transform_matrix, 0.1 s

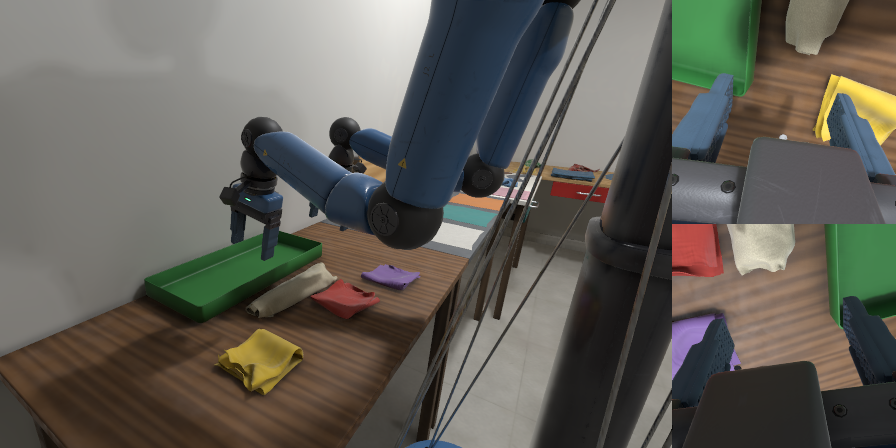R 480 -108 174, 17 -1 -99, 99 0 17, 88. L 503 144 174, 17 0 -99, -99 0 -17, 76. Base. Camera -2 626 456, 50 -80 -32, -84 -54 4
right matrix: -0.002 0.985 0.170 0.480 1.000 0.003 -0.008 -0.108 -0.008 0.170 -0.985 0.174; gripper: 0.088
left matrix: 0.002 -0.985 0.170 0.503 -1.000 -0.002 0.002 0.144 -0.001 -0.170 -0.985 0.174; gripper: 0.076
base: 0.000 0.000 0.000

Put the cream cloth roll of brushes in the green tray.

right matrix: -0.001 0.986 0.169 0.480 1.000 0.003 -0.008 -0.108 -0.008 0.169 -0.986 0.157
left matrix: 0.002 -0.986 0.169 0.502 -1.000 -0.002 0.002 0.144 -0.002 -0.169 -0.986 0.157
